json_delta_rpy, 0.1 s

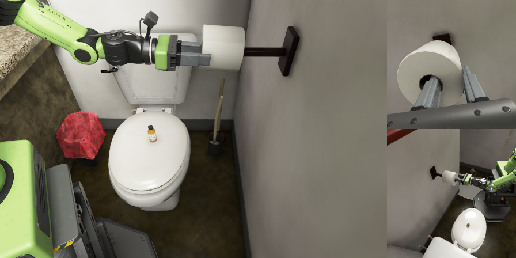R 156 -535 960, -45 -89 -7, -89 46 0, 40. Camera -343 -255 1276, 63 -31 -72, -45 -89 -1

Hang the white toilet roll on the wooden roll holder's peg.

{"arm": {"position": {"x": -3.3, "y": -6.1, "z": -0.3}, "grip": 0.41}}
